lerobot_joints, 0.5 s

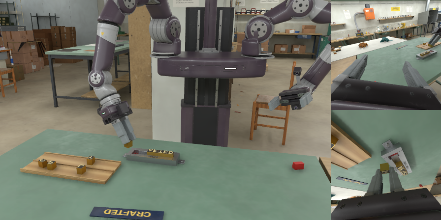R joints 36 28 65 72 -116 -36 25, 397 -284 929, 29 45 -84, -86 51 -2, 21. L joints 72 58 39 112 -103 -79 134, 304 245 1033, 82 -56 -7, -55 -77 -31, 94. Torso joints 848. Base. Camera 1263 -89 1312, -95 -8 -31, -8 100 0
{"right_j1.pos": 35.9, "right_j2.pos": 27.8, "right_j3.pos": 65.2, "right_j4.pos": 71.6, "right_j5.pos": -115.7, "right_j6.pos": -36.5, "right_j7.pos": 24.7, "right_grip.pos": 22, "left_j1.pos": 71.9, "left_j2.pos": 57.7, "left_j3.pos": 38.7, "left_j4.pos": 111.8, "left_j5.pos": -102.6, "left_j6.pos": -78.8, "left_j7.pos": 134.2, "left_grip.pos": 100, "t1.pos": 848.2, "forward.pos": 0.0, "left.pos": 0.0, "turn_left.pos": 0.0}

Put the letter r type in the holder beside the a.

{"right_j1.pos": 28.8, "right_j2.pos": 30.6, "right_j3.pos": 63.6, "right_j4.pos": 70.9, "right_j5.pos": -126.2, "right_j6.pos": -39.2, "right_j7.pos": 21.3, "right_grip.pos": 0, "left_j1.pos": 71.9, "left_j2.pos": 56.8, "left_j3.pos": 38.6, "left_j4.pos": 112.7, "left_j5.pos": -102.7, "left_j6.pos": -78.8, "left_j7.pos": 134.3, "left_grip.pos": 100, "t1.pos": 843.8, "forward.pos": 0.0, "left.pos": 0.0, "turn_left.pos": 0.0}
